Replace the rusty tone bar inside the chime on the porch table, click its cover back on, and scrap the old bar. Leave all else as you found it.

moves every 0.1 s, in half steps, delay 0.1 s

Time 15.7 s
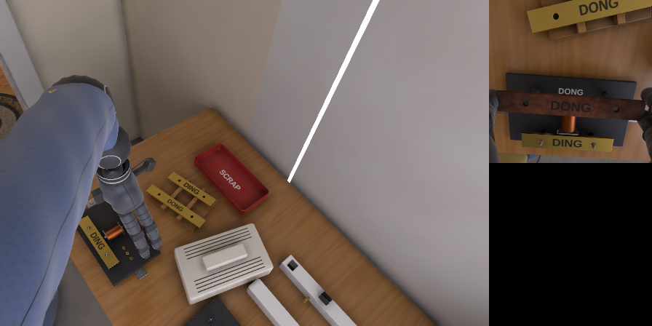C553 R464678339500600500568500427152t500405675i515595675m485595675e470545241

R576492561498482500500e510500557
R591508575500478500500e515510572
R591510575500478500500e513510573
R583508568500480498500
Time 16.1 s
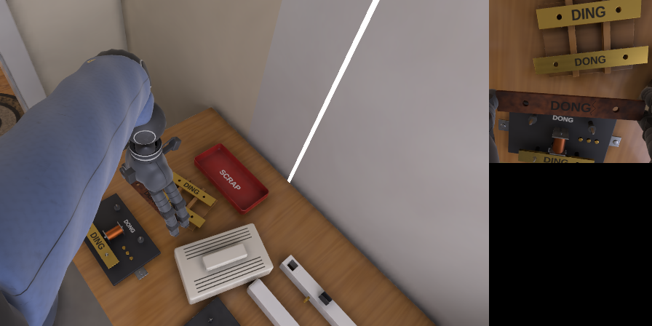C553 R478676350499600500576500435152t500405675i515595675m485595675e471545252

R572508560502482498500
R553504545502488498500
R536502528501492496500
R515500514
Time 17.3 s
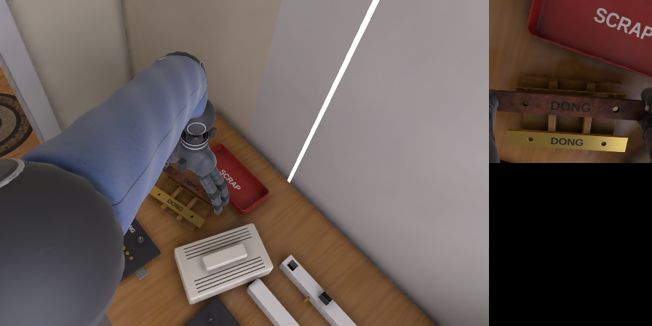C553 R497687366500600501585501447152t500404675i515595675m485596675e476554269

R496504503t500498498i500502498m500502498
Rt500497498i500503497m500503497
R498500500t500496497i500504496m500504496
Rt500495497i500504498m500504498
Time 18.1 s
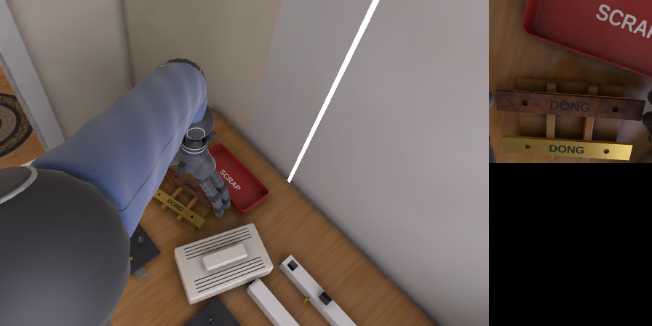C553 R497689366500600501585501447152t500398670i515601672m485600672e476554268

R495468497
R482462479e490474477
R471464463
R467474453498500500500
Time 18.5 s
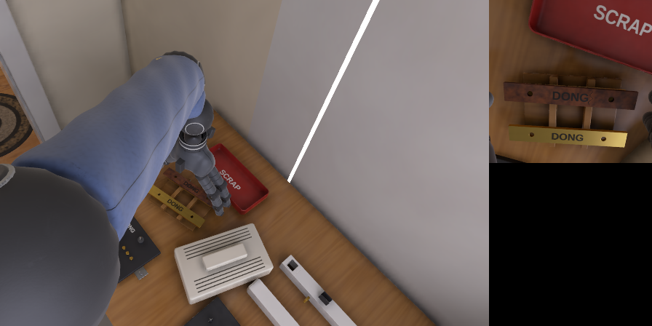C553 R496684364500600501585501447152t500397670i515602672m485601672e475550266

R467488453
R473496464
R482496477498500500500
R490496490
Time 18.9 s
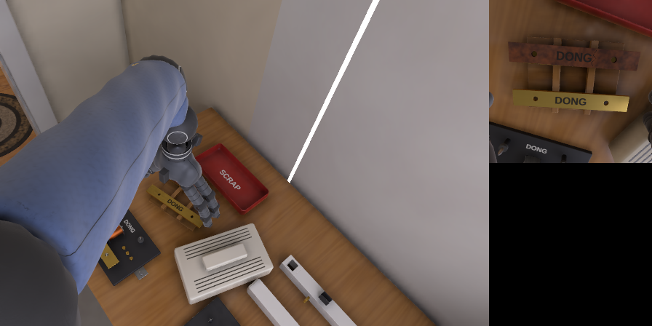C553 R489680353500600501585500447152t500397670i515602672m485601672e473547255

hold
hold
hold
R498510500t500501501i500498501m500499501
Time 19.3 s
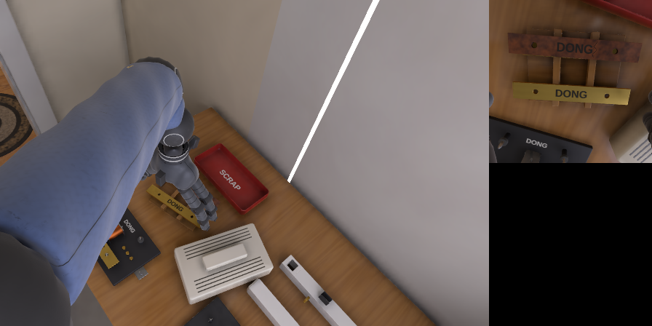C553 R488680353500600500585500447152t500397670i515602672m485601672e473547255

R498524500i500499501
R500532500
R498534500
R496528501
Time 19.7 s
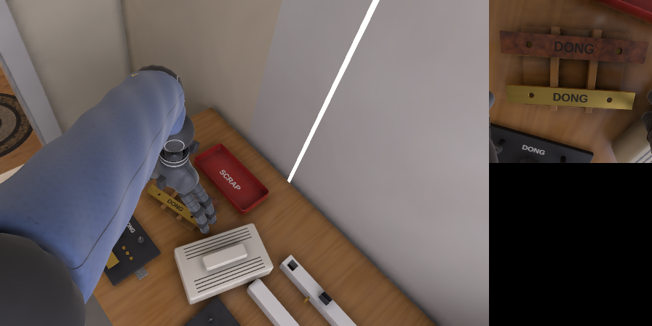C553 R489686352500600500585500447152t500398671i515601672m485601672e475551256

R498520502
R498510502
hold
hold
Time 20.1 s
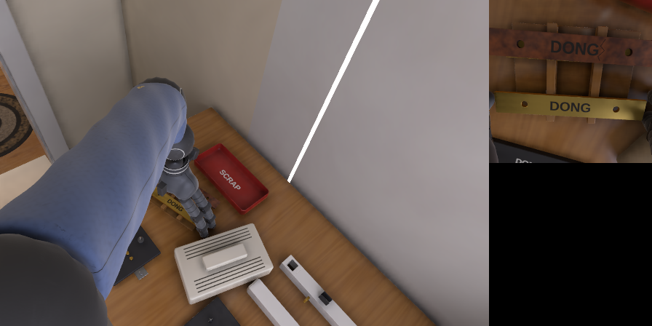C553 R489690352500600500585500447152t500398671i515601672m485601672e475553257

Rt500509506i500489506m500490506
Rt500503502i500496502m500497502
Rt500507503i500492503m500493503
Ri500497501
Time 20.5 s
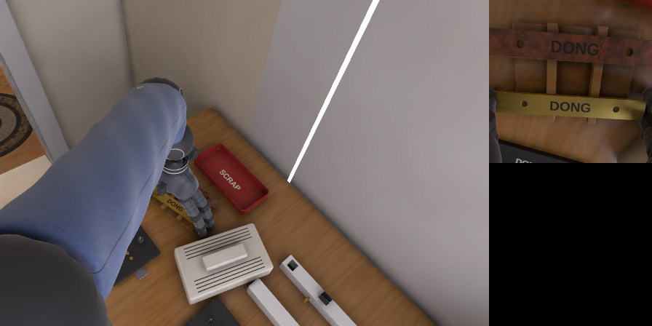C553 R488690352500600500585500447152t500403673i515595675m485595675e475553257

Rt500510504i500493503m500492503
Rt500514506i500490504m500489504
Rt500515506i500488505m500489505
Rt500514506
R498498500
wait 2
R498476500
R496452499e489474494
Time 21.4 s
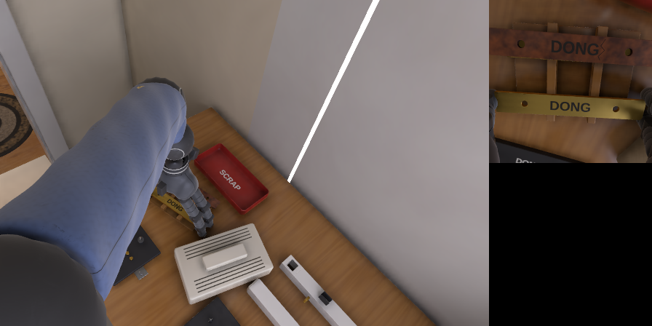C553 R488689352500600500585500447152t500404674i515594676m485595676e475552256

R478434492500506500500e482460481
R458428479500514500500
R428448460498522500500
R407476446498528500500
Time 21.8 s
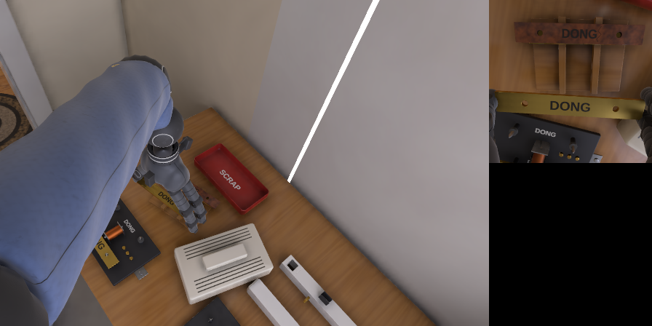C553 R479676347501600500579500439152t500404674i515594676m485595676e471544249

R408500450500528502500e491502451
R423514459500524502500
R453526476498514502500
R482532493
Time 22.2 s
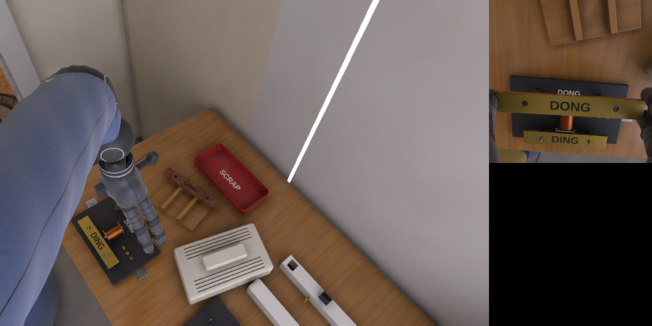C553 R463679338501600500568500426152t500404674i515594676m485595676e470545241

R496520501
hold
hold
hold
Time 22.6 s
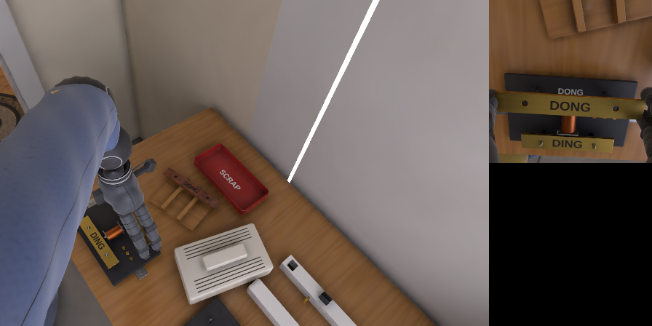C553 R463681338500600500567500426152t500404674i515594676m485595676e471547241

hold
R498508500
R498516500502500498500
R498518502
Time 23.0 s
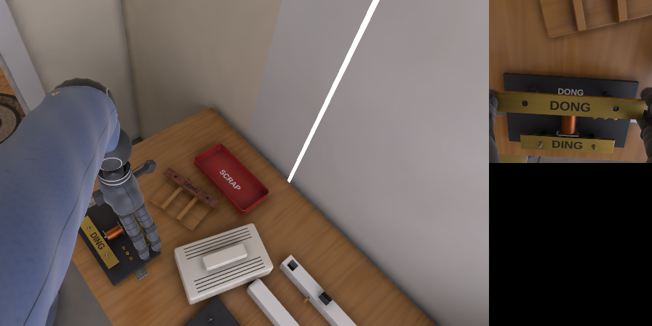C553 R463683338500600500567500426152t500404674i515594676m485595676e471548242

R498514502t500511504i500492503m500492503
R498512500t500503501i500497501m500497501
R498508500t500499500i500501500m500501500
R498506500t500498499i500502499m500502499
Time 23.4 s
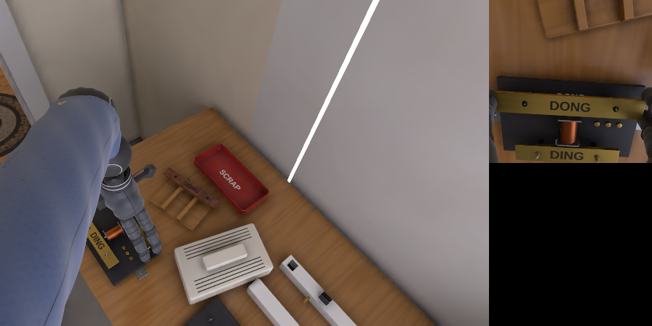C553 R463687338501600501567500426152t500402673i515595675m485595675e473551242

Rt500497498i500503498m500503498
Rt500496497i500504497m500504497
Rt500495497i500505497m500504497
Rt500497498i500503498
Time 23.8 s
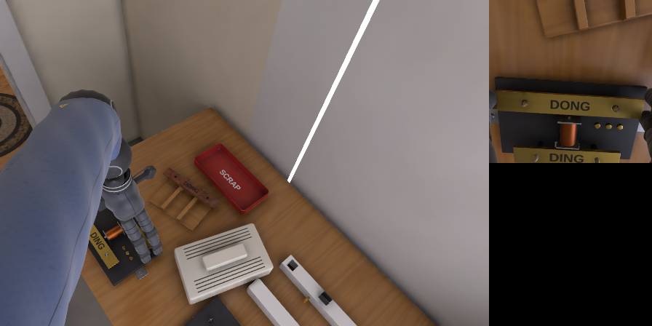C553 R463688338501600501567500426152t500399671i515598673m485599673e473551242

hold
R498496500
R498476500t500501500
R498452502e485472486
R506428499502502498500e475456476
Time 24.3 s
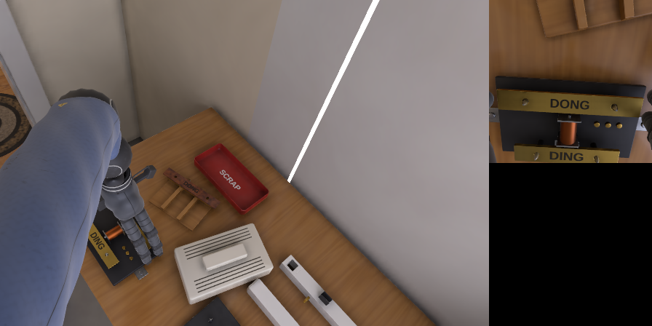C553 R463684338501600501567500426152t500398670i515600672m485601672e471548241

R519418491505504493500t500503502i500497502m500496502
R549436477513510483500t500509506i500489506m500488506
R581462463520516476500
R599482452523518469500t500510504i500490504m500490504
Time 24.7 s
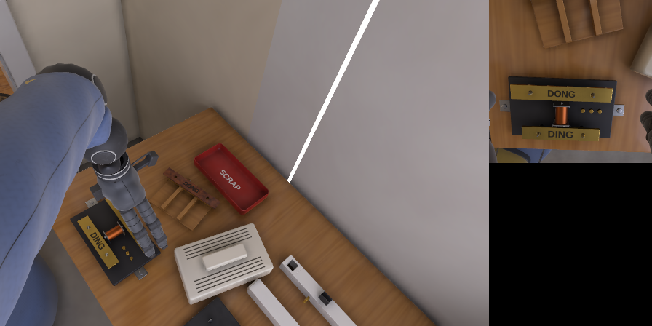C553 R471670334510599508563500422152t500403674i515595675m485595675e464543225

R607492450524520465500t500509502i500491502m500491502e474538389
R607496452523522461500e476544399
R604494455523520461500i500495500m500495500e477554409
R592496459520518464500t500502500i500497500m500497500e480552422
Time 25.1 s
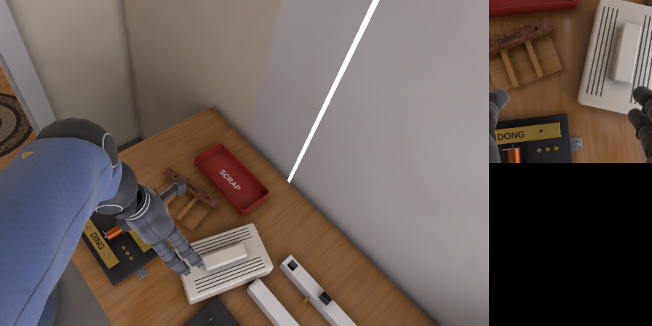C553 R493668325533592520552500415149t500413677i515585678m485584678e460549208

R579498463515516469500t500503500
R556498474510512476500t500502501i500498501m500498501
R534498486507508482500t500502500i500499500m500500499
R515498493t500503501i500497501m500497501
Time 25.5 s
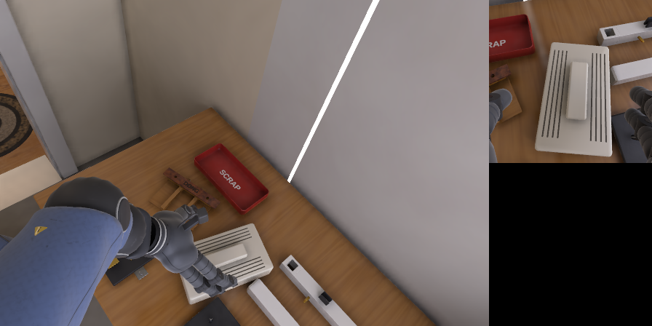C553 R512668317555579526542500409143t500416677i515581679m485581679e457559194

R502498500t500508502i500493502m500493502
Rt500500499i500501499m500501500
hold
hold
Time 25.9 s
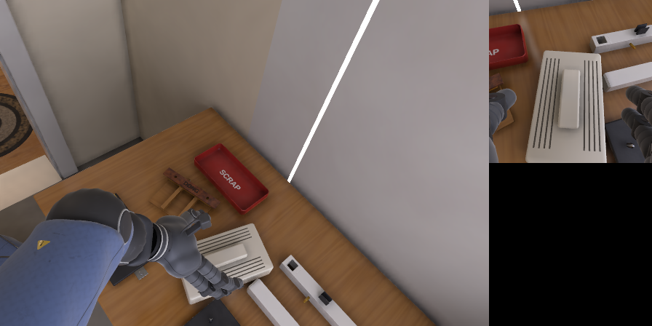C553 R513668316558577526541500409135t500420678i515578679m485578679e456560193

hold
Rt500499500i500501500
R498496502
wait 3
R509514506t500506500i500495500m500496500
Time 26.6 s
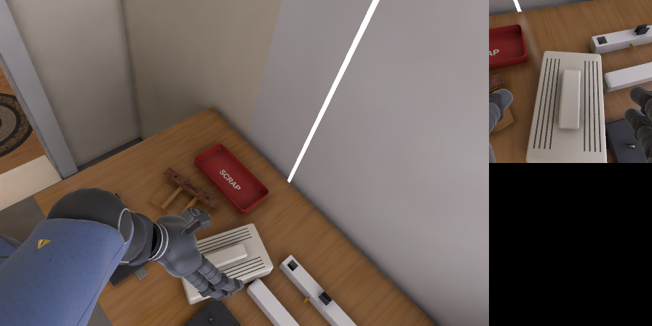C553 R514668316558577526541500409142t500417677i515582678m485581678e457560194

R521532513
R521552513i500495500m500496500e521532515
R514564508t500507501i500494501m500495501
R507560503t500499500i500499500m500499500e518560499
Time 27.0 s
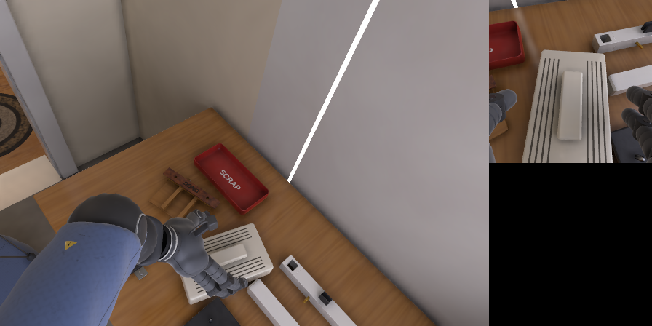C553 R518677318558578525540500409131t500423677i515577678m485577678e461566197

R498548502t500504501i500494501m500495501e512568486
R496530501t500516502i500485502m500485502e506548489
R498514500t500505499i500494499m500495499
R498504500t500507499i500503499m500492499
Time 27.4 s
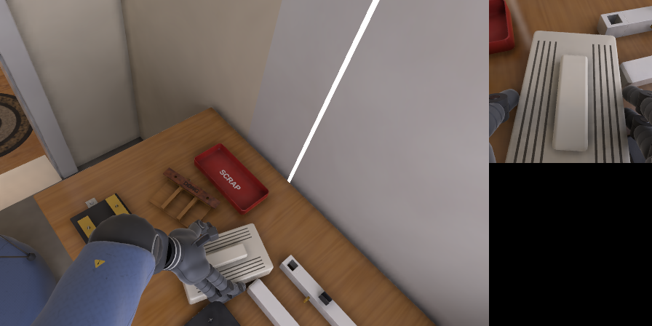C553 R518687319558577526541500409116t500430678i515569679m485569680e463575197

R498504500t500506500i500494500m500496500
Rt500524502i500481502m500484502
Rt500538499i500468501m500471502
Rt500538498m500470501
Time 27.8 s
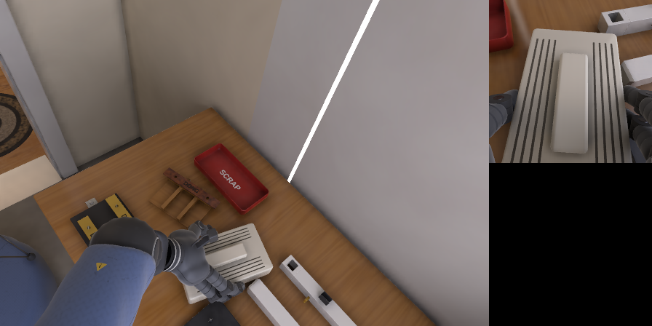C553 R518687319558577526541500409115t500432678i515569679m485569679e463575196

Rt500541496i500466499m500466499
R496498501
R496480501
R496458503
R487434504500506498500
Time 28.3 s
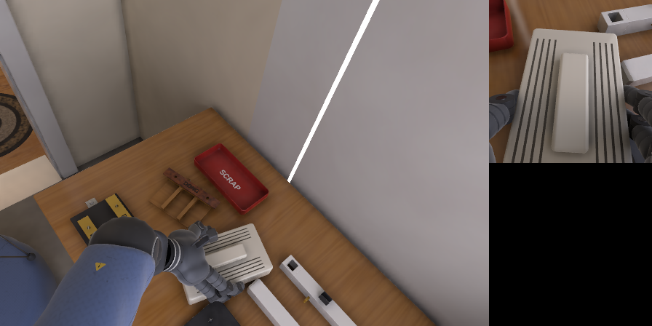C553 R518685319558577526541500409113t500433677i515568679m485568679e462573196

R471426509500516500500
R452446515500526500500
R436474520498534500500
R431490521498538500500
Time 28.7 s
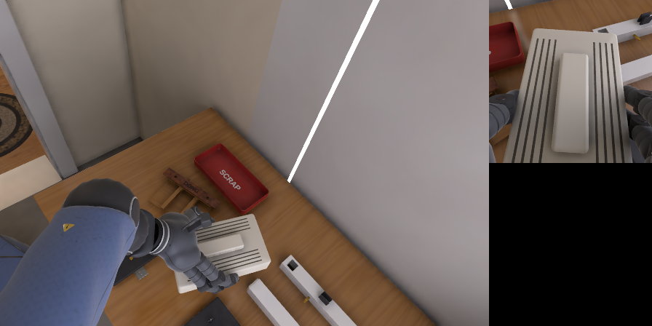C553 R511673320561577518527501404113t500433677i515568679m485568679e466562209

R431492521498538500500
R430492519498538500500
R434494518496538501500
R438494517496536501500e507450649
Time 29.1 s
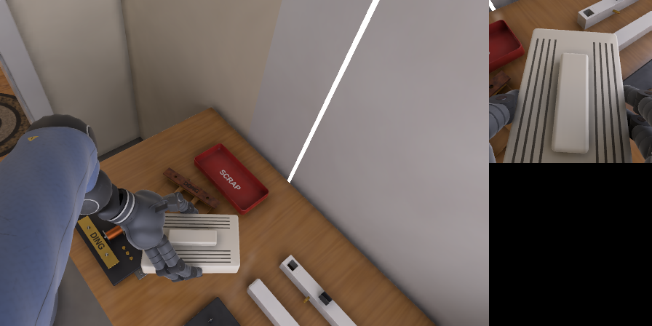C553 R496672323563578501499501400113t500433677i515568679m485568679e472550240

R440494517498534500500e489438644
R438494517498534500500e476430647
R434494518498538500500e468436648
R430494519498540500500e464450637
